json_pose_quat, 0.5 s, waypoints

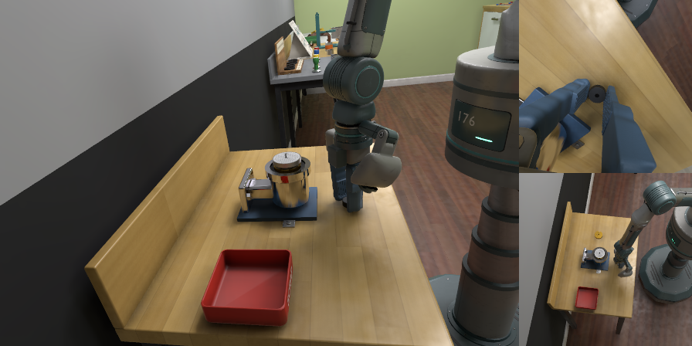R 516 69 15, 0 0 -100, -11 99 0, 27. Base. Camera 797 567 389, -18 -88 -45, -96 26 -14
{"arm": {"position": [0.516, 0.069, 0.015], "rotation": [0.000, -0.054, 0.999, -0.002], "gripper": 0.027}, "base": [0.000, 0.000, 0.000]}

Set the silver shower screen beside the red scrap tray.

{"arm": {"position": [0.516, 0.071, 0.035], "gripper": 0.036}}
